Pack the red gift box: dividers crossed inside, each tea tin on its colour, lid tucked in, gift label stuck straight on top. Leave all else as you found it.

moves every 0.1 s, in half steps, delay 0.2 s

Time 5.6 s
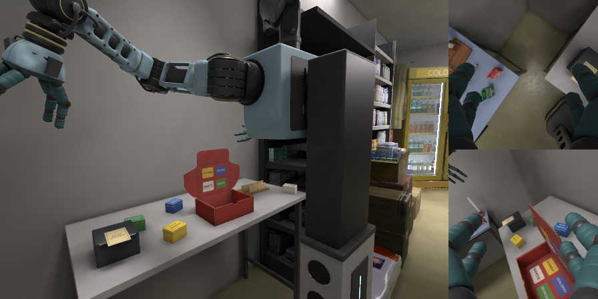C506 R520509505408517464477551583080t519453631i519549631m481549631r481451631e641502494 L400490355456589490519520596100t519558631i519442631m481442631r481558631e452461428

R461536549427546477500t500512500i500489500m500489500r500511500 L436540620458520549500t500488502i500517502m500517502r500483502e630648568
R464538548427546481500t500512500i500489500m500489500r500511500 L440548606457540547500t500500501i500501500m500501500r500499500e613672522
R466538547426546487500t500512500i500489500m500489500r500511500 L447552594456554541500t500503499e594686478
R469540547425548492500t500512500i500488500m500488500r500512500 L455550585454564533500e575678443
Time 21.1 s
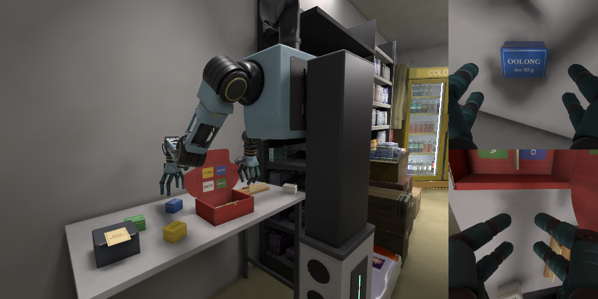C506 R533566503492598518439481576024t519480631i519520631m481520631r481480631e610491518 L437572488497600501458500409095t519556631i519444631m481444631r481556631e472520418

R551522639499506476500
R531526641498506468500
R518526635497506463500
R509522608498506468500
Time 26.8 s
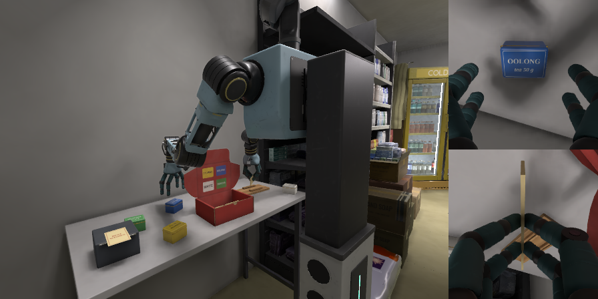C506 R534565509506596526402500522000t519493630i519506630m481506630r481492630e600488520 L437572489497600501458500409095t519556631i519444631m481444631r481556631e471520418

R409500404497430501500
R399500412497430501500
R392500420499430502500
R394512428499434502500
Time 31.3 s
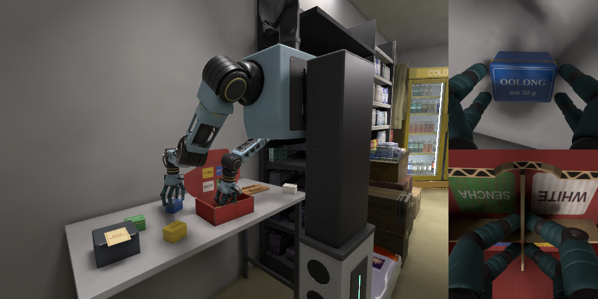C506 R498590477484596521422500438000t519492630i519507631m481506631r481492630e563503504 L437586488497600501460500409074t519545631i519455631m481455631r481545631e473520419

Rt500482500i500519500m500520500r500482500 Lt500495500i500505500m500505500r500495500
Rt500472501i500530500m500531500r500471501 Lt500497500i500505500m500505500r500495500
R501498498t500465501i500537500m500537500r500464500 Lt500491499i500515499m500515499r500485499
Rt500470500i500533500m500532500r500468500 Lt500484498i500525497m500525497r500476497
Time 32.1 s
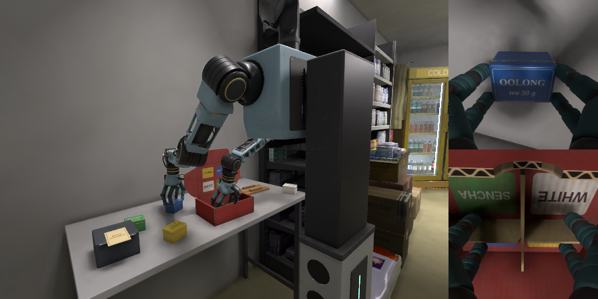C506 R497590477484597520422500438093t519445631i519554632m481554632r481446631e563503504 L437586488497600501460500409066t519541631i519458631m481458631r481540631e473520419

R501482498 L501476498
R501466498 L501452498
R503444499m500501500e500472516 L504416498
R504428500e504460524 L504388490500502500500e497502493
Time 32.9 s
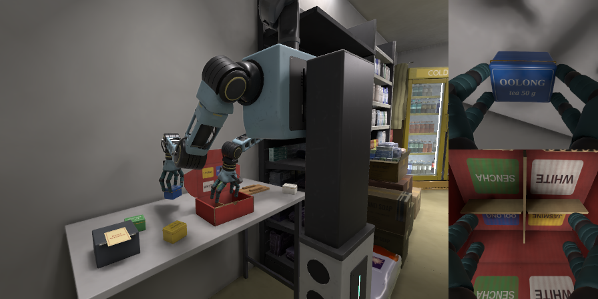C506 R500572479483596520420499440095t519444631i519556631m481556631r481444631e567494511 L437565482497600502457500410066t519541631i519458631m481458631r481540631e472524413

R626478575491540518500 L518492352498518499500
R634490580490544517500 L535496359497522501500
R634496580489544514500 L569498402497526501500
R631500580489546510500 L604500453496528500500
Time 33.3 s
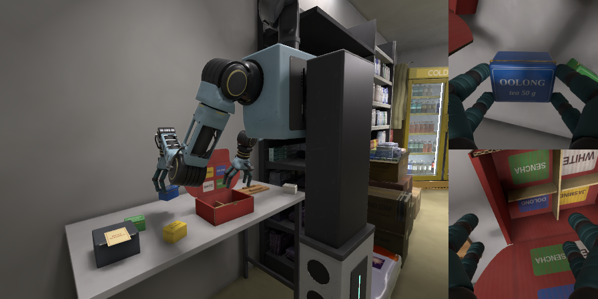C506 R516566489478595520411488456095t519444631i519556631m481556631r481444631e585490518 L439562460497600503449501414066t519541631i519458631m481458631r481540631e473530397

R630506582489546503500e648464476 L623502514497526498500e525512494
R628508586488548497500e631460466 L624502557497522498500e517506534
R625512586487548494500e614462460 L622502584499520497500e516500562
R624514585485548491500 L619502594501518498500
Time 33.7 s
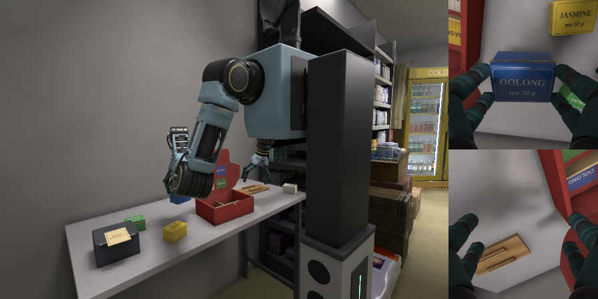C506 R539566503478596519403481483095t519444631i519556631m481556631r481444631e615485518 L456561454497600502436499423066t519541631i519458631m481458631r481540631e478534384

R624514585486550489500 L619500594501518498500
R624512585486550489500 L619498594501518498500
R624512585486550489500 L619498594501518498500
R622512584484548488500 L619502594501518498500
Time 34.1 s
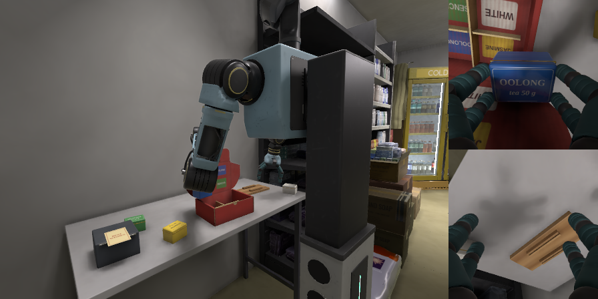C506 R564569521489598514403486518095t519444631i519556631m481556631r481444631e637478508 L480562472497600502427499431066t519541631i519458631m481458631r481540631e484534400

R619514582484546488500 L609516586503516499500
R612512578487544487500 L593532574503514499500
R591508563490536489500 L561544547
R565504542493526493500 L530548521
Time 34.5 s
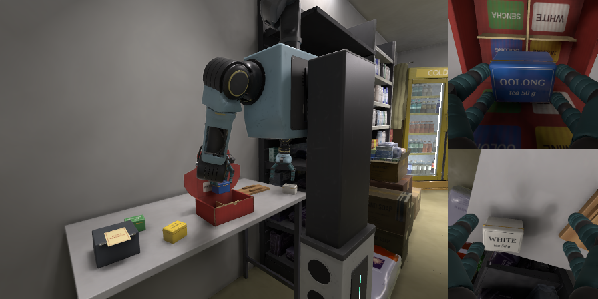C506 R583571535497600507410495543095t519444631i519556631m481556631r481444631e643476503 L497564486497600502421499438066t519541631i519458631m481458631r481540631e490531411

R534502521498514496500 L508534502
L501518498
L499504497
hold
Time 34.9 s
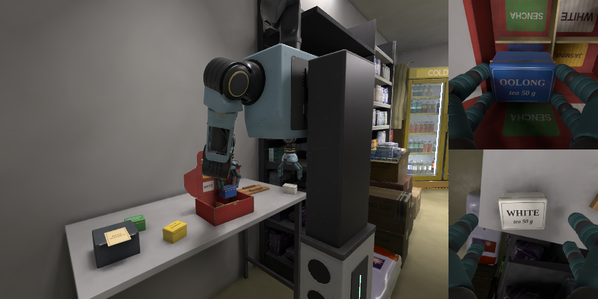C506 R594572542502600503417500557095t519444631i519556631m481556631r481444631e644475502 L502571491498600502420499440066t519541631i519458631m481458631r481540631e493530415

hold
hold
hold
R498498496
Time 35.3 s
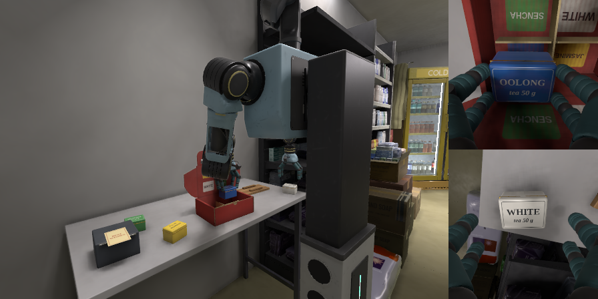C506 R594572542502600503418500557095t519444631i519556631m481556631r481444631e644475502 L503571491498600503420500440066t519541631i519458631m481458631r481540631e493530415

hold
R498498496
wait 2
R499512497t500505500i500495500m500496500r500504500 L496510495504500493500
R499528497 L493524493509500489500
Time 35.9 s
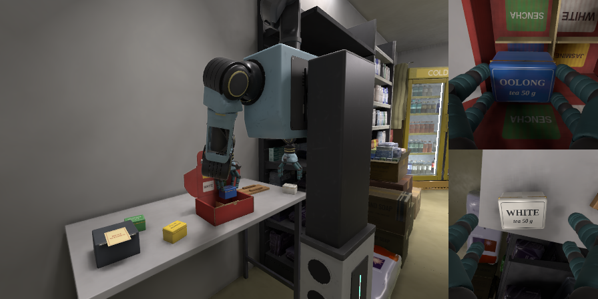C506 R594572542502600503418500557095t519444631i519556631m481556631r481444631e644475502 L502571491498600503420500440066t519541631i519458631m481458631r481540631e493530415

R500548496500498500500t500505500i500495500m500496500r500504500 L492540490509500489500
R500560496t500503500i500496500m500496500r500504500 L495548492
R500558496t500503500i500496500 L498546496
R501546498t500508501i500487501m500488501r500512501 L499538497
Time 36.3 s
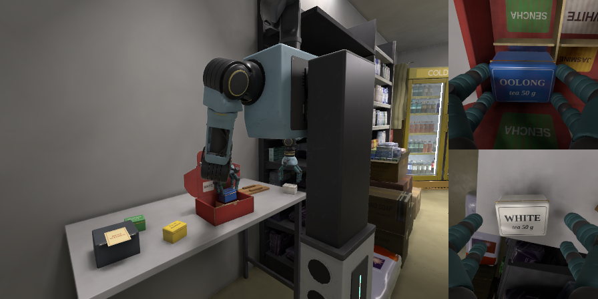C506 R594578542502600503417500556085t519450631i519551631m481552631r481448631e643476504 L502576490503600507420506440066t519541631i519458631m481458631r481540631e493531411

R501524498500500500500t500503500i500495500m500496500r500504500 L499530497
R499508497t500498500i500502500m500501500r500499500 L500522496
Rm500504499r500496499 L500514496
L499504497
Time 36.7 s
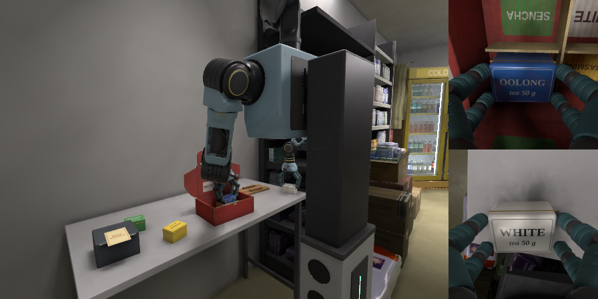C506 R594586542502600503417500556072t519455631i519543631m481545632r481455632e639480506 L502583490503600507420507440066t519541631i519458631m481458631r481540631e493532410

hold
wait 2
Rt500504500i500496500m500495500r500505500 Lt500488499i500521498m500521498r500480498
Lt500496500i500507500m500507500r500493500
Rt500504500i500496500m500495500r500506500 Lt500501500i500499500m500499500r500501500
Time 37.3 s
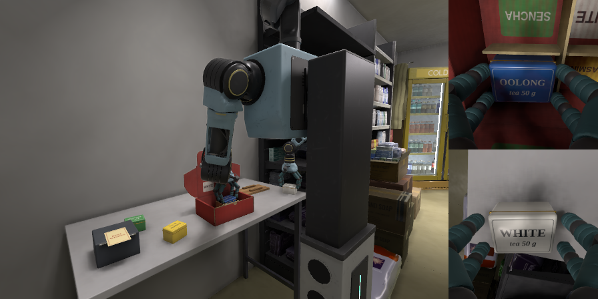C506 R594586542502600503417500556081t519451631i519548631m481549631r481452631e639480506 L502585490503600507420507440066t519541631i519458631m481458631r481540631e493532410

Rt500504500i500496500m500495500r500505500 L499500497t500503500i500497500m500497500r500503500
Rt500504500i500495500m500495500r500505500
Rt500504500m500499500r500501500
Rt500501500i500499500m500499500r500502500 Li500499500r500501500
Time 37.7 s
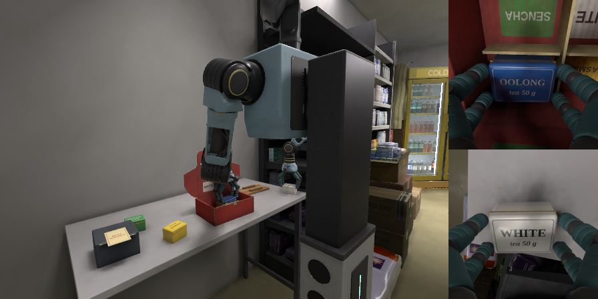C506 R594586542502600503417500556072t519456631i519544631m481544631r481457631e639480506 L502585490503600507420507440070t519543631i519456631m481456631r481543631e493532410

Rt500506500i500490500m500488500r500512500 Lt500501500i500500499m500501500r500501500
Rt500513499i500479498m500478498r500522498 Li500501500
Rt500518498i500472496m500471496r500528496 Li500501500
R499496497
R499478497
R499452497 L499496497
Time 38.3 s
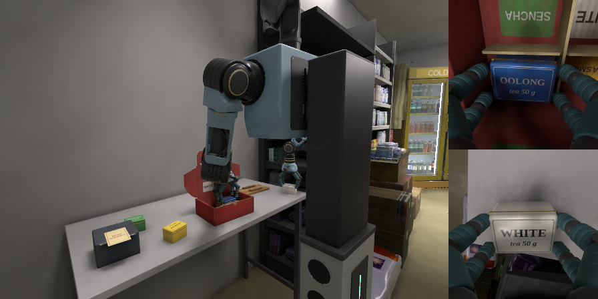C506 R594586542502600503417500556066t519459631i519541631m481542631r481459631e639480506 L502585490503600507420507440072t519545631i519456631m481456631r481544631e493532410

R499414497 L500482496
R493386493500498500500 L500464496
R466388472500488500500 L499436490e503500502
R435410446500478500500 L493416481502498501500i500499500
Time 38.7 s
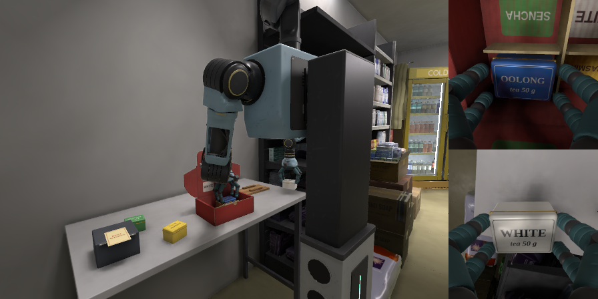C506 R594576542502600503417500556066t519459631i519541631m481542631r481459631e642477504 L502583490503600507420507440072t519545631i519456631m481456631r481544631e493532410

R405446425500468500500 L473416453508494502500
R389474413500462500500 L447434423515490507500
R380490408497458501500e444516550 L425460396523486509500
R379494403497458501500e431514556 L417478383524482510500
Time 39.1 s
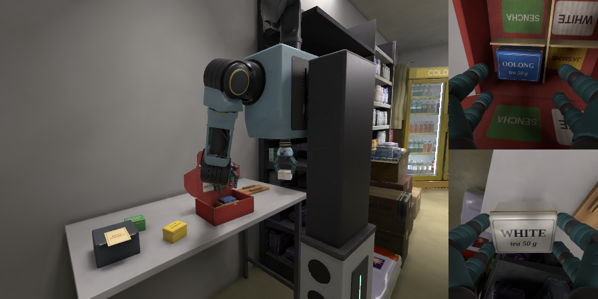C506 R582562533502600504410500544066t519459631i519541631m481542631r481459631e645474501 L499570486502599510421508439073t519545631i519456631m481456631r481544631e492533408

R381496404500458500500e414514560 L414492380520480510500
R383496405500458500500 L412498380512480507500
R384498406499458502500 L411506382504482505500
R383498407499458502500 L409512384494482501500e482478391
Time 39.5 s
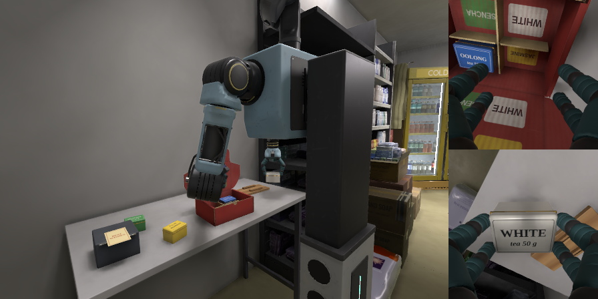C506 R561561516501600504402501519066t519459631i519541631m481542631r481459631e633477511 L484566467495597524428513432073t519545631i519455631m481456631r481544631e487537384

R381498406499458502500 L411516385487482499500e485476409
R381498406499458502500 L411520385480482495500e486474428
R381498406499458502500 L414522388474482493500
R383498405499458502500e354520497 L418524396472482492500
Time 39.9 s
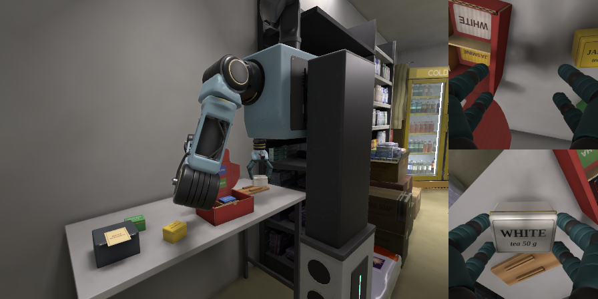C506 R540562500501600504400501494066t519459631i519541631m481542631r481459631e612482519 L469568446492598520436511424073t519545631i519455631m481456631r481544631e483533363

R383500405499458502500e353520483 L435520415476486493500
R383500407499458502500e357518469 L453514439483490494500
R385500408499458502500e363516456 L474508465
R387502409499460502500e372514445 L491502485
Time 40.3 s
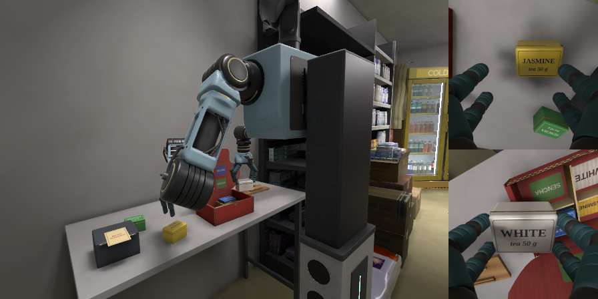C506 R519562484500600503405501468066t519459631i519541631m481542631r481459631e586486520 L455572429496600505443502418073t519545631i519455631m481456631r481544631e480529355

R395516415499462502500e386518437
R409530426499468502500e407526434
R442544453501480503500e441526450
R473548479500490504500
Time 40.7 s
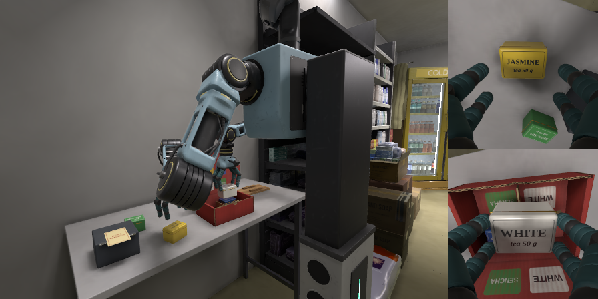C506 R499564468500600503416501446066t519459631i519541631m481542631r481459631e562489510 L453572426497600502445501417073t519545631i519455631m481456631r481544631e479528353

R495536497
hold
hold
hold
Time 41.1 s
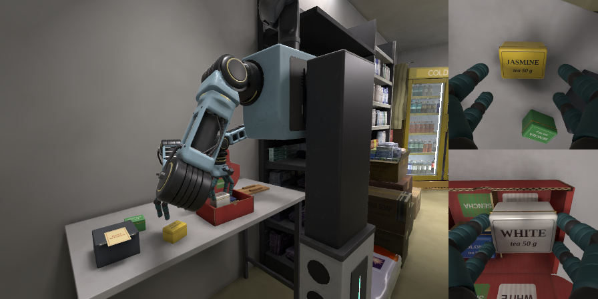C506 R493571463498600503420500440066t519459631i519541631m481542631r481459631e555494503 L453572426497600502445500417073t519545631i519455631m481456631r481544631e479528353

hold
hold
hold
R505498503
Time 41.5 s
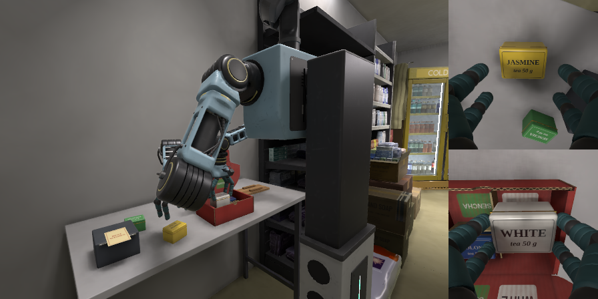C506 R493571463498600503420500441066t519459631i519541631m481542631r481459631e555494503 L453572426497600502445500417073t519545631i519455631m481456631r481544631e479528353

R507498504 L504500500
L504500500
hold
hold
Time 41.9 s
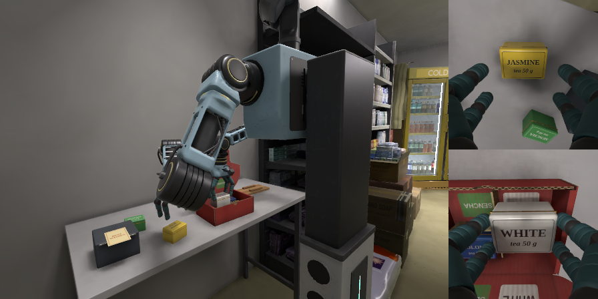C506 R494571464498600503420500441066t519459631i519541631m481542631r481459631e555493504 L453572426497600502445500417073t519545631i519455631m481456631r481544631e479528353

R506512501497500505500 L503512499t500503500i500497500m500497500r500504500
R510528504494500510500 L503528499t500504500i500496500m500495500r500505500
R510542504492500509500 L503550499
R506548501496500507500 L503560499499500502500
R503546502 L503558499
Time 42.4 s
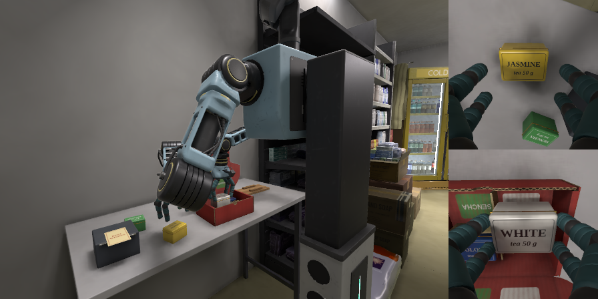C506 R494573464496600501420497441066t519459631i519541631m481542631r481459631e557495504 L453575426497600502445501417077t519547631i519453631m481454631r481547631e479528353

R503540499 L503544499
R503530499 L503526499
R503522499
R503512499
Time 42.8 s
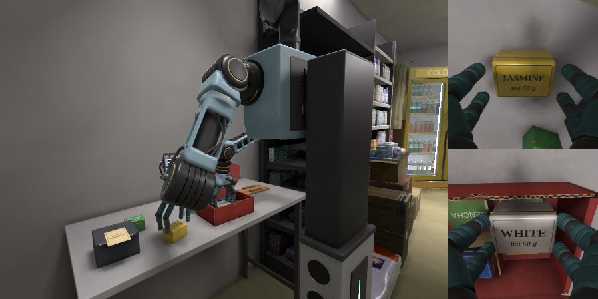C506 R494582465493600499420494441066t519459631i519541631m481542631r481459631e559499503 L453585426497600502445500417080t519548631i519452631m481451631r481549631e481529353

hold
R503502499
hold
hold
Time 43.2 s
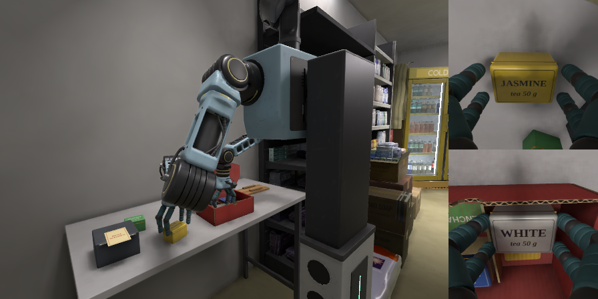C506 R494584465493600499420494441066t519459631i519541631m481542631r481459631e558500502 L453586426497600502445500417080t519548631i519452631m481451631r481549631e481529353

R503502499499500502500t500508500i500486499m500486499r500514499 Lt500494500i500505500m500505500r500495500
Rt500500501i500499500m500499500r500499500
Rt500498500i500502500m500502500r500498500 Lt500494500i500505500
Rt500498500i500503500m500503500r500498500 Lt500494500i500505500m500505500r500495500
Rr500499500 Lt500494500i500505500m500505500r500495500
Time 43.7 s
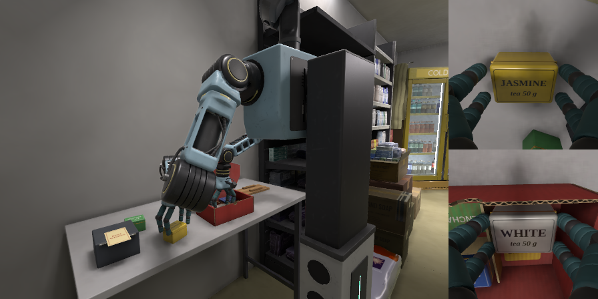C506 R494584464493600499420494441068t519458631i519542631m481542631r481458631e558500502 L453586426497600502445500417073t519544631i519455631m481454631r481546631e481529353

Rt500499500 Lt500500501i500501500m500505500r500495500
Rt500499500m500499500 Lt500497500i500505500
Ri500499500m500499500 Lt500490499i500515499m500514499r500487499
Rt500499500 Lt500483498i500525497m500524497r500477497
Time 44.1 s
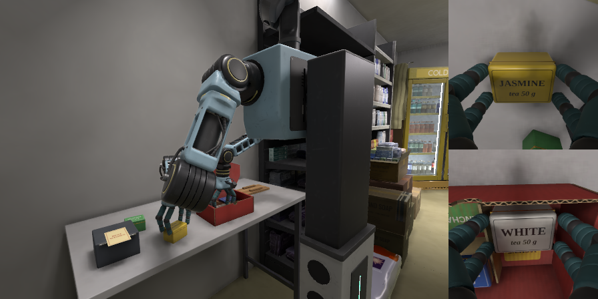C506 R494584464493600499420494441072t519456631i519545631m481544631r481457631e558500502 L453586426497600502445500417068t519541631i519457631m481457631r481542631e481529353

Lt500481497i500528496m500528496r500473496
L502486501i500528496
Rt500498500 L503466499
R504492500 L502434501r500475496
R504478500 L503400499t500483498e486496508
R504450500t500500501 L515386518500504500500
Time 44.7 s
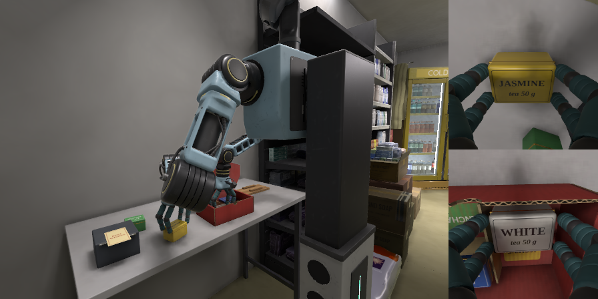C506 R494585464493600499420494441072t519456631i519544631m481544631r481456631e558500502 L453584426497600502445500417066t519540631i519457631m481458631r481540631e481529353

R510422499t500501500r500499500e506458525 L535396550498510499500e461506556
R530408512500488500500 L554426585498516499500e435500580
R558408531503470499500i500501500 L569458610498522499500e419490598
R586422555507452497500 L576482621500524500500e419482610
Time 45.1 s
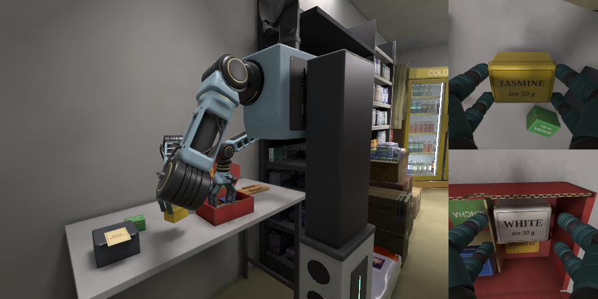C506 R495577464493600499420493441073t519455631i519544631m481544631r481456631e559497505 L455567430497600502443500418066t519540631i519457631m481458631r481540631e477529357

R603438565507440497500 L581494625500524500500e430476621
R609450571508434498500 L581498625500524500500e457480628
R608456573508430498500 L579500624501526498500e491488633
R601458576509430501500 L577508620501524498500
